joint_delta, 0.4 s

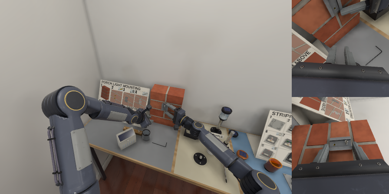R joints 24 96 77 69 -15 12 0, 696 100 183, 52 86 0, -1 1 100, 63. L joints 17 35 14 105 -41 -1 -25, 604 191 144, 67 -30 -68, -64 -70 -33, 21. Torso joints 517. Base. Camera 56 29 746, 76 27 -59, 33 -94 0

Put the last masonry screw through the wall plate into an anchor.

R498500499497500499501490 L616547660398518783429499 B500500500
